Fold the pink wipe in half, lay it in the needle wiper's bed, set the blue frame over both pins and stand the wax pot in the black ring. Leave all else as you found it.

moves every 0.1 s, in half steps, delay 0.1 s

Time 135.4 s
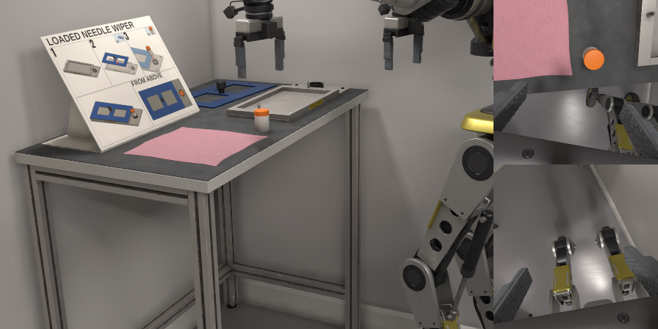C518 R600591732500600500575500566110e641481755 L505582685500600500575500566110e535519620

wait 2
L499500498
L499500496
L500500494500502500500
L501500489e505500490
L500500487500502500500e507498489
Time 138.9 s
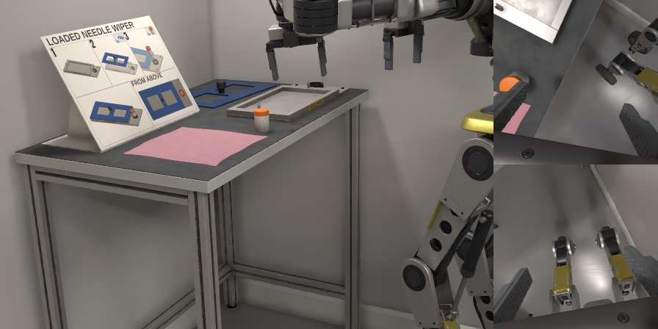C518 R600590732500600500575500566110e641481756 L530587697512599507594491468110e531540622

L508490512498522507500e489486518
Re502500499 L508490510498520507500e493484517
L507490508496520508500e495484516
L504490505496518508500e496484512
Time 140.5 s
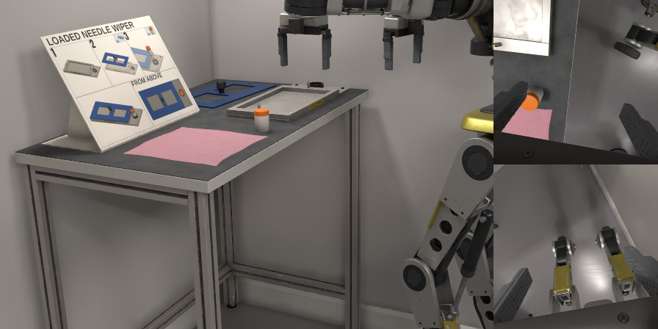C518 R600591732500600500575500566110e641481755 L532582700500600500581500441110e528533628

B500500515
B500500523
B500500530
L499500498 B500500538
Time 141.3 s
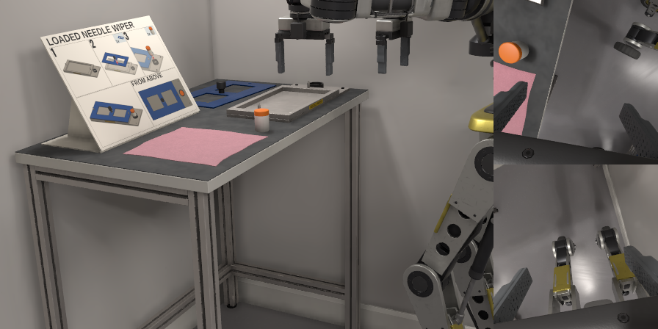C518 R590591720500600500559500581110e625481752 L531582674500600500592500460110e543533603

B500500567
B500500572
L499500498 B500500575
B500500578
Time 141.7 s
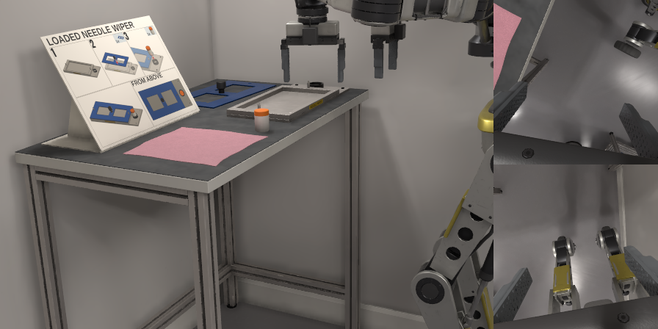C518 R583591707500600500540500592110e610481745 L535582649500600500598500481110e563533582

B500500580
B500500581
B500500582
B500500582
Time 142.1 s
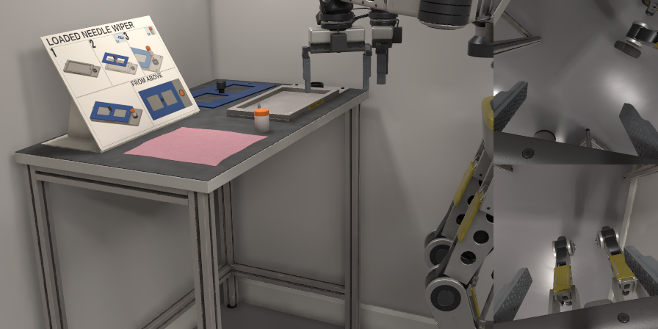C518 R579591690500600500516500599110e596481734 L547582622500600500600500506110e590533564

B500500581
B500500579
B500500576
B500500573
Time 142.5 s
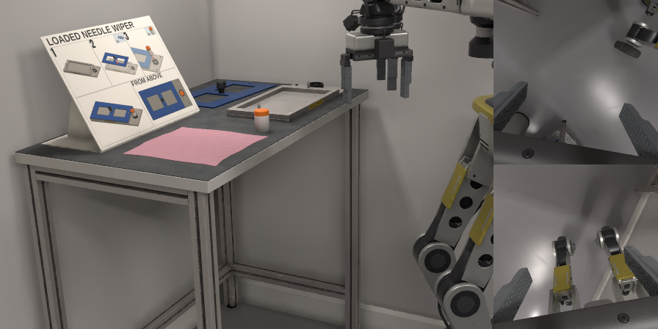C518 R579591673500600500492500600110e585481720 L565582599500600500595500530110e620533554

B500500569
B500500565
B500500560
B500500554
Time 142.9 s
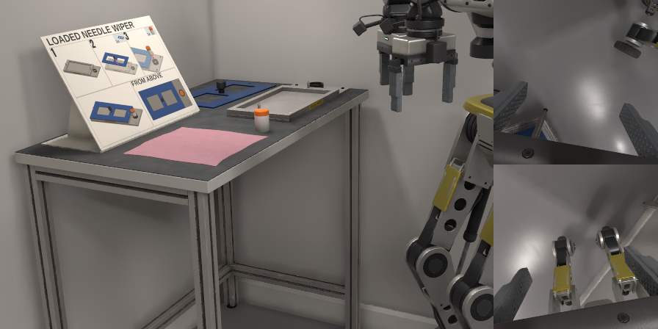C518 R582591659500600500472500596110e578481707 L583582584500600500587500549110e647533551

B500500547
B500500541
L499500503 B500500534
B500500526
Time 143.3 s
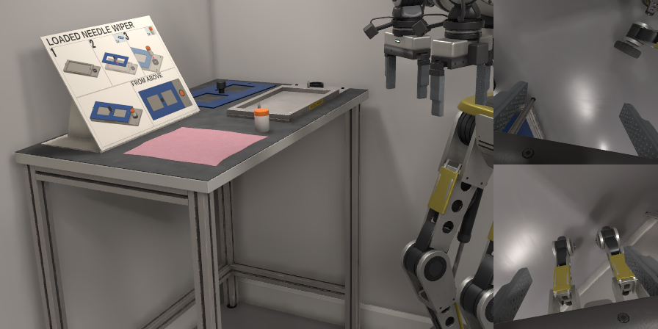C518 R586591651500600500459500591110e576481697 L596582577500600500580500559110e664533552

B500500519
B500500511
R498500501 L498500501 B501500504
B507500500
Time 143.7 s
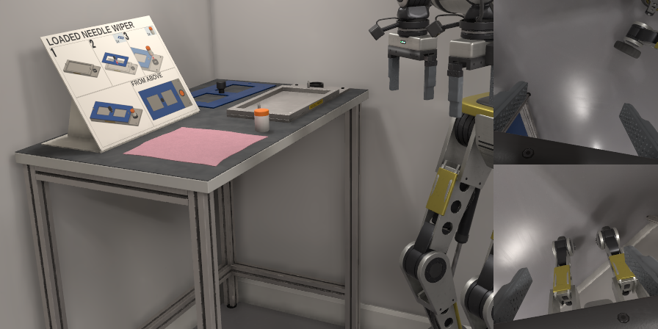C518 R587591648500600500456500590110e575481695 L600582575500600500578500562110e668533552

B516500500
B527500500
B537500501
B546500501
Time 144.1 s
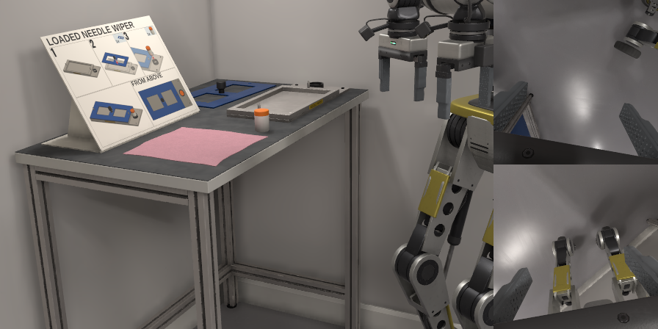C518 R577590644500600500456500590110e565481690 L590582570500600500578500563110e658533548

B553500501
B558500500
B562500501
R500500500 B565500501
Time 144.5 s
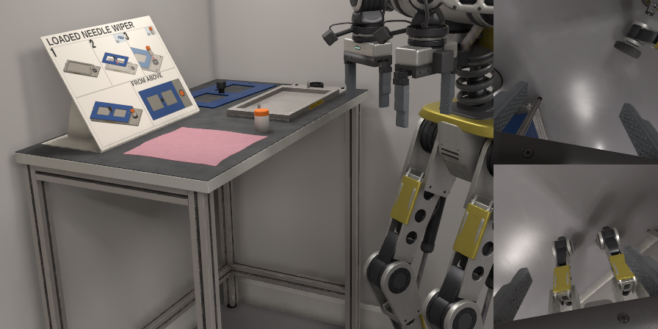C518 R554591633500600500456500590110e543481679 L568582559500600500578500563110e636533537

B566500501
B566500501
B564500501
B560500500
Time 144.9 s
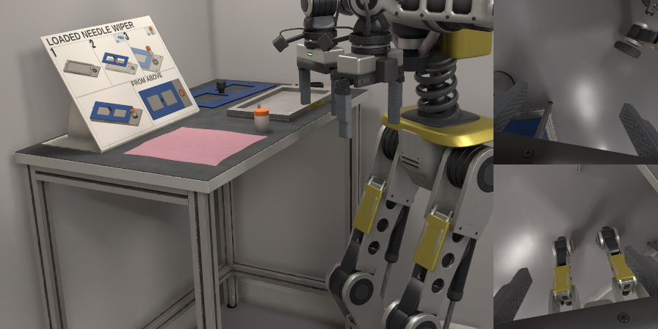C518 R528591620500600500456500590110e516481666 L542582546500600500578500563110e610533524

B554500500
B548500501
B540500501
B531500500
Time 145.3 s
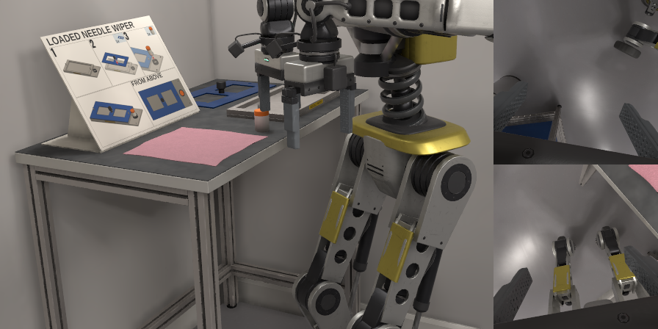C518 R509591610500600500455500589110e497481656 L522583536501600500578499563110e591533514

B521500500
B511500500
B503500498
B500500493
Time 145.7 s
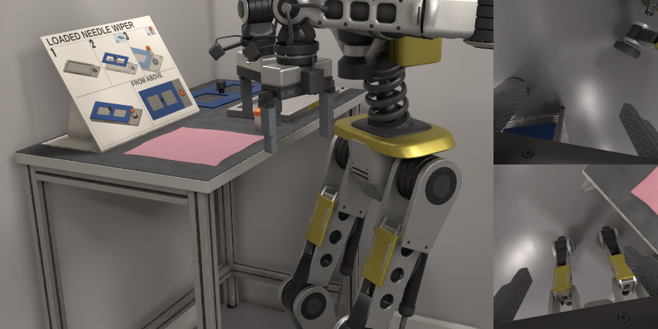C518 R503591607500600500456500590110e491481653 L517583534501600500578500563110e585533511

B500500484
B500500475
B500500467
B501500459
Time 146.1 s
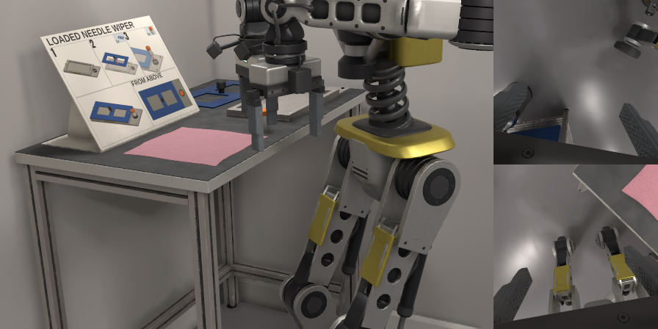C518 R501591612500600500462500593110e493481659 L510582537500600500582500557110e576533510

L498500501 B501500452
R498500501 B500500445
B500500439
R501500502 B500500434
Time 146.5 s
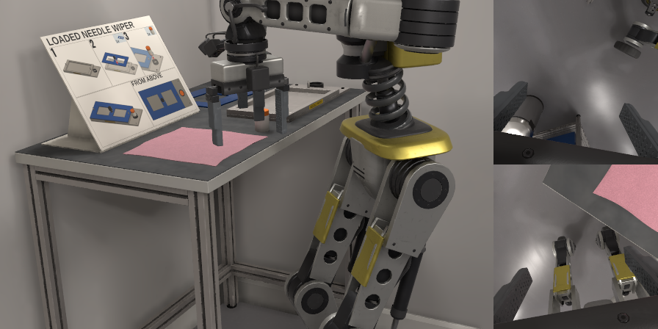C518 R497590623500600500478500598110e497481670 L493582548500600500590500543110e554533510

B500500430
B500500426
L501500502501502502500 B500500422
B500500420
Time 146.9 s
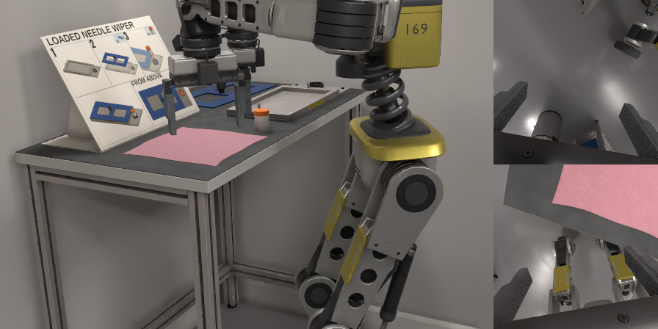C518 R495591638500600500500500600110e505481685 L474583567500600500598500521110e525533516

L500500500500500500500 B500500419
B500500419
B500500420
B500500422
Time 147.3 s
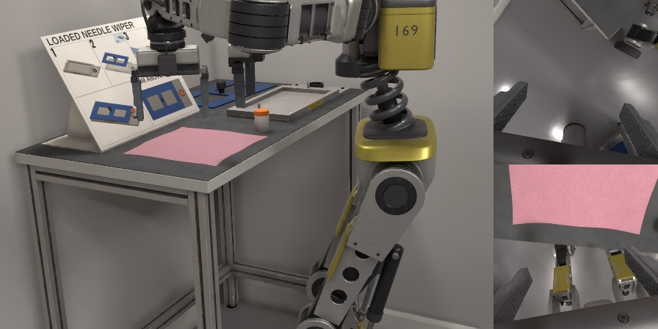C518 R496591656500600500525500597110e518481698 L458583591500600500600500496110e495533530

B500500424
B500500427
B500500432
B500500437
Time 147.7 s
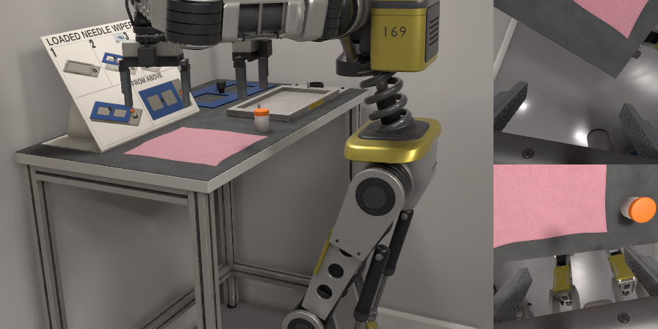C518 R501591671500600500546500589110e532481707 L450583616500600500596500474110e472533548

B500500443
B500500449
B500500456
B500500463
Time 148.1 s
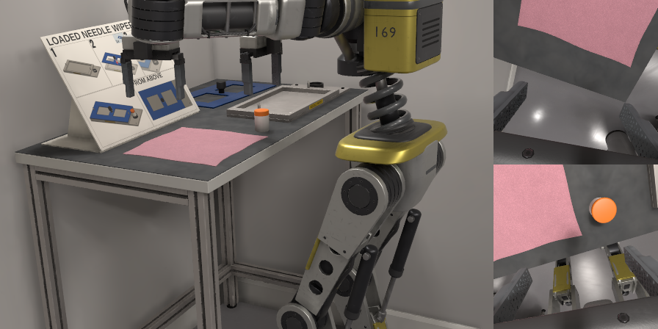C518 R507591680500600500560500580110e543481712 L448583635500600500591500459110e458533564

L499500498 B500500471
B500500479
R499500498 B500500488
L499500498
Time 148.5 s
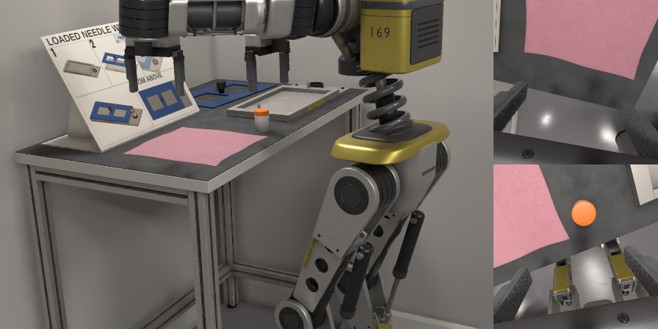C518 R510591684500600500565500576110e548481713 L447583643500600500588500453110e454533571

hold
hold
hold
R479502507500526500491 L506510504500500500487
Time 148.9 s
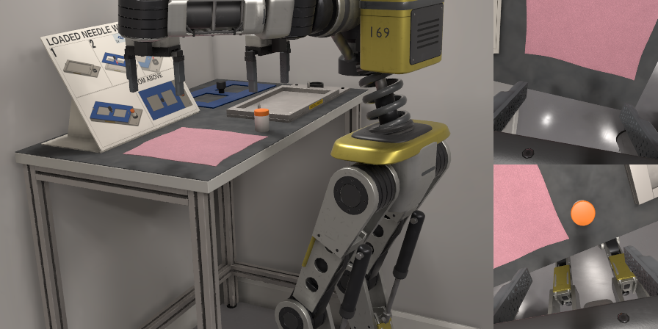C518 R510591684500600500565500576110e547481713 L447583643500600500588500453110e454533571

R456502513500554500481 L509522508500502500467
R448504515500566500500 L513534513
R446504516500568500490e477524506 L518542515500502500486
R446504516500568500500e475534525 L517548513
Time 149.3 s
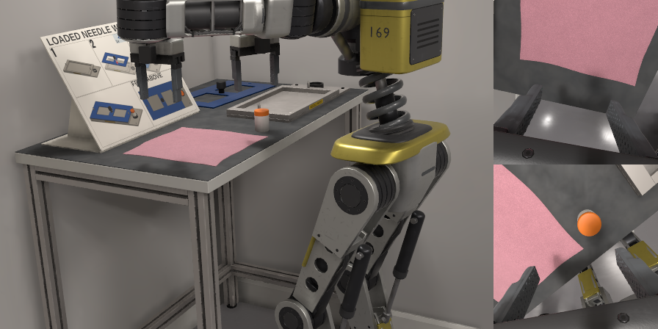C518 R499591687500600500592500539081e543485712 L450589645500600500587500451063e452534573

R446504516500568500491e476536529 L512550511500502500494
R446504516501568502500e475538525 L506550504
R446506514501568502493e474540523 L503546501
R446516516500568500500e471548520 L500544500
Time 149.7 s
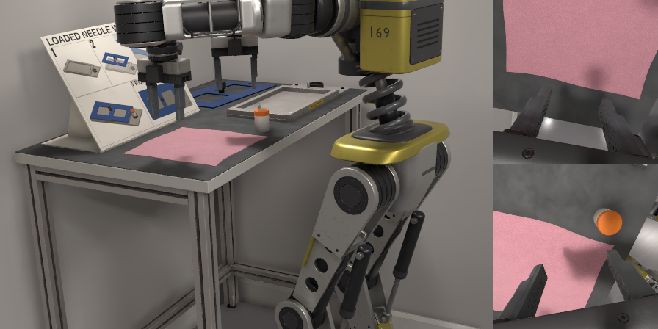C518 R487592690500600500599500488065e537493718 L452600646500600500587500451057e451537575

R448532515500564500492e468558519 L500544500
R461558511501548502500e465572522 L500546500
R477578506501530502500e468580525 L500544500
R489582504501514502500e475580525 L500536500
